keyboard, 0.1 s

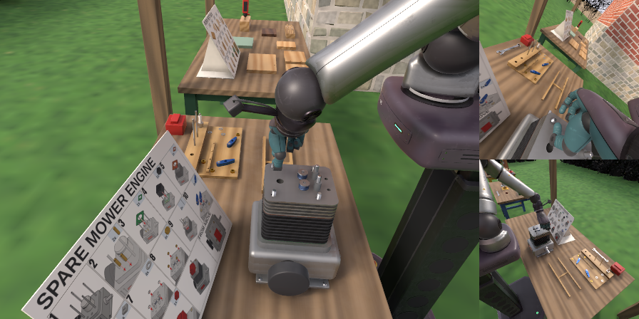R 87 400 543, 0 100 -1, 7 1 100, 10, tips 17 29 106, 17 65 108, 6 43 74, -10 41 65, -21 39 58. Base. Camera 628, 1 59 81, 100 -3 0

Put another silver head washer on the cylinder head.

> r1
